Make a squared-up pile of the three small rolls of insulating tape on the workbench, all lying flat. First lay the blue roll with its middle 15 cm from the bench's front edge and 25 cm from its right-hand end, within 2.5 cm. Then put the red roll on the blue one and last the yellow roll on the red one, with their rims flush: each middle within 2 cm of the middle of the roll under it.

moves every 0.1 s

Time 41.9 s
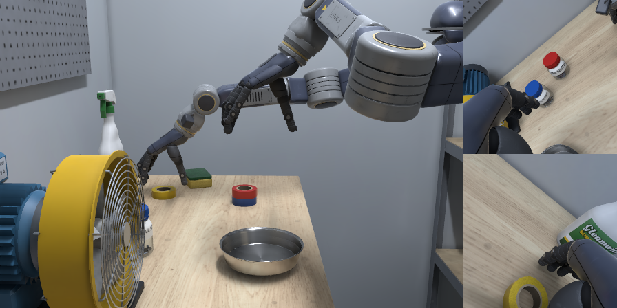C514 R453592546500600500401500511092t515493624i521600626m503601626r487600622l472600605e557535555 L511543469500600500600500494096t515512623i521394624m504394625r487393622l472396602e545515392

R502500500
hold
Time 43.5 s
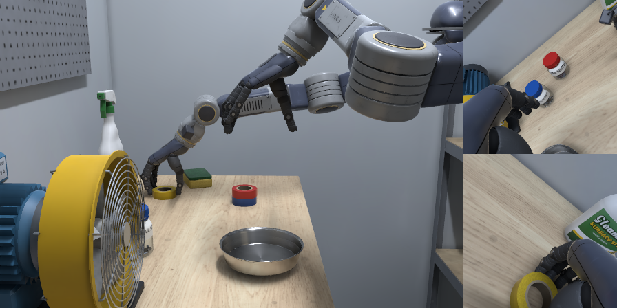C514 R453598546500600500401500512057t515510624i521583626m504583626r487580622l473582609e557538553 L511543469500600500600500494096t515512623i521394624m504394625r487393622l472396602e545515392

Rt501516499i500496500m500499499
Rt501517498i500493499m500496499
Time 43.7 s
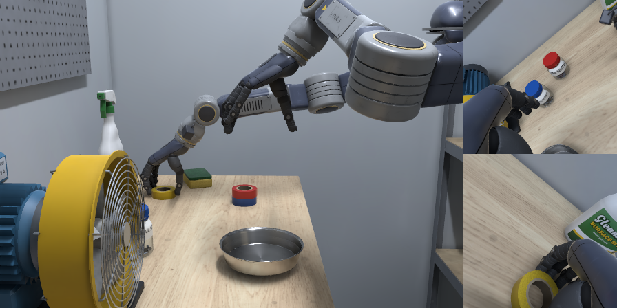C514 R453598546500600500401500512056t515513624i521584625m504585625r487579622l473582609e557538553 L511543469500600500600500494096t515512623i521394624m504394625r487393622l472396602e545515392

Rt500517498i500489499m500492499l500499500
Ri500488499m500491499r500498500l500498500
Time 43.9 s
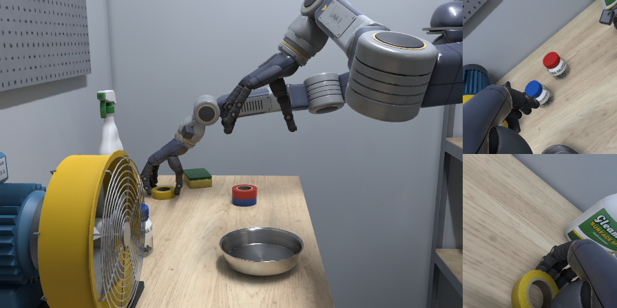C514 R453598546500600500401500512055t515514624i521583625m504584625r487579622l472581609e557538553 L511543469500600500600500494096t515512623i521394624m504394625r487393622l472396602e545515392

R502497499
R503491499r500498500l500498500
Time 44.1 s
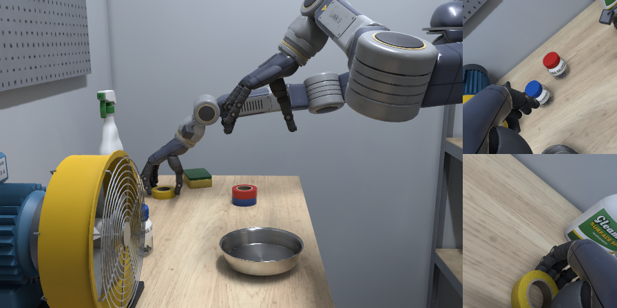C514 R453598545500600500401500512055t515513624i521583625m504584625r487578622l472580609e557538553 L511544469500600500600500494096t515512623i521394624m504394625r487393622l472396602e545515392

R505483499
R512475497
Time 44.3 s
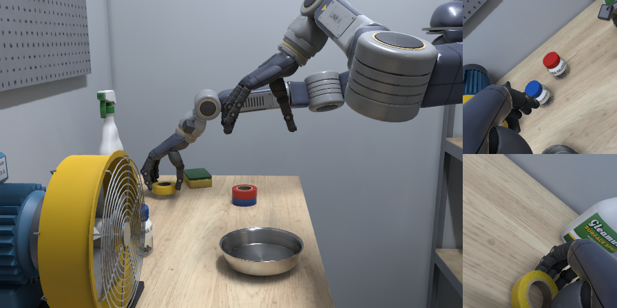C514 R454594545500600500401500512055t515513624i521583625m504584625r487577622l472579609e558537555 L510544469500600500600500494096t515512623i521394624m504394625r487393622l472396602e545515392

R520470495e509493524
R530471493e515493530
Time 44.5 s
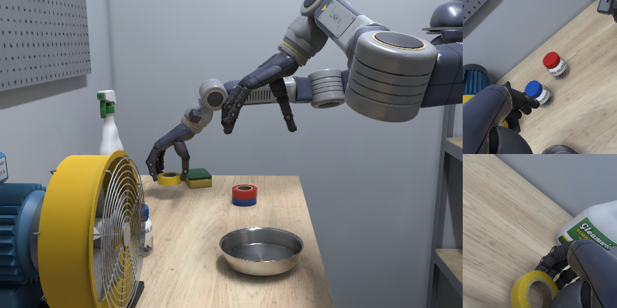C514 R459587544500600500401500512055t515513624i521583625m504583625r487577622l472579609e561536561 L511544469500600500600500494096t515512623i521394624m504394625r487393622l472396602e545515392

R539475489e520497531
R545481487500499499500e524502529
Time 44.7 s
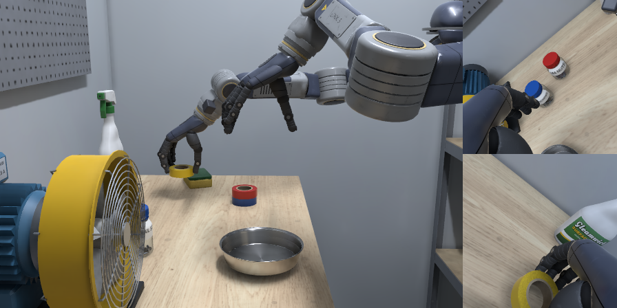C514 R468582541499600500401499512055t515513624i521583625m504583625r487577622l472579609e566535569 L511543469500600500600500494096t515512623i521394624m504394625r487393622l472396602e545515392

R548487487500499499500e524505525
R548493487e524507521
